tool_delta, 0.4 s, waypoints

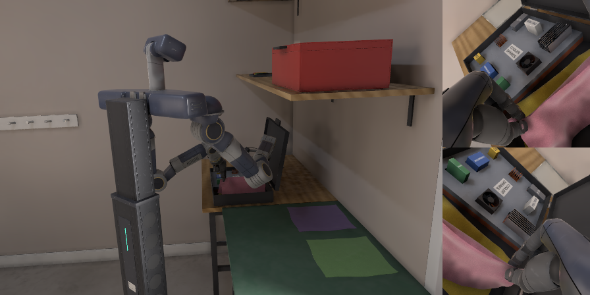R 178 600 1719, 0 100 0, -15 0 99, 0, tips 14 37 125, 17 51 125, 6 44 68, -10 41 60, -22 40 55. L -9 601 1708, 12 99 -2, -19 0 -98, 0, tips 15 -37 125, 17 -51 126, 6 -45 64, -10 -43 57, -22 -42 52. Base. Camera 721, -1 25 97, 100 4 0

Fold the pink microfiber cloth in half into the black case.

R504460448500500500500t502510497i502489496m500500498r500501498l500501498 L516537449500500502500t501490497i501509497m500500500r499500499l501500500 B500500500
